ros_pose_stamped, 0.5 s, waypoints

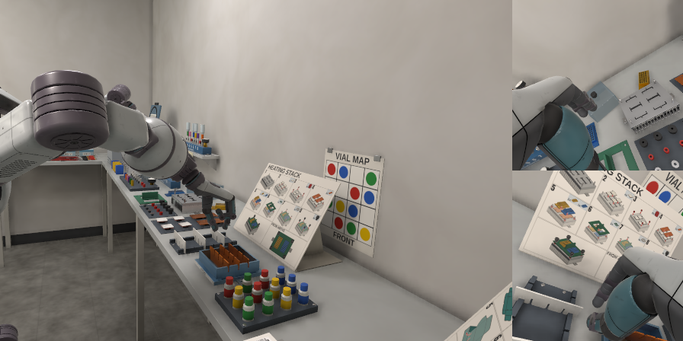R 777 -309 90, 11 0 -99, 96 -27 11, 3, tips 21 41 154, 24 74 155, 8 55 93. L 716 338 288, 0 0 -100, -100 0 0, 119, tips 22 14 152, 30 -130 154, 6 -130 154. Base. Camera 268 -1270 458, 55 82 -16, 84 -55 5
right_pose: {position: {x: 0.7766, y: -0.3093, z: 0.0901}, orientation: {x: 0.797, y: 0.602, z: 0.044, w: 0.034}}
right_gripper: {position: 0.0028}
right_thumb: {thumb_x: 0.0214, thumb_y: 0.0413, thumb_z: 0.1535}
right_index: {index_x: 0.0237, index_y: 0.0745, index_z: 0.1553}
right_middle: {middle_x: 0.0085, middle_y: 0.0545, middle_z: 0.0930}
left_pose: {position: {x: 0.7155, y: 0.3383, z: 0.2876}, orientation: {x: -0.707, y: 0.707, z: 0.001, w: 0.000}}
left_gripper: {position: 0.1190}
left_thumb: {thumb_x: 0.0215, thumb_y: 0.0137, thumb_z: 0.1519}
left_index: {index_x: 0.0299, index_y: -0.1296, index_z: 0.1536}
left_middle: {middle_x: 0.0058, middle_y: -0.1301, middle_z: 0.1545}
base: {forward: 0.0000, left: 0.0000, turn_left: 0.000}

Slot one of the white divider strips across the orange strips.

right_pose: {position: {x: 0.8005, y: -0.2580, z: 0.0721}, orientation: {x: 0.794, y: 0.605, z: 0.053, w: 0.037}}
right_gripper: {position: 0.0029}
right_thumb: {thumb_x: 0.0213, thumb_y: 0.0409, thumb_z: 0.1534}
right_index: {index_x: 0.0235, index_y: 0.0752, index_z: 0.1555}
right_middle: {middle_x: 0.0085, middle_y: 0.0545, middle_z: 0.0932}
left_pose: {position: {x: 0.7155, y: 0.3387, z: 0.2873}, orientation: {x: -0.707, y: 0.707, z: 0.001, w: 0.000}}
base: {forward: -0.0001, left: -0.0001, turn_left: 0.000}
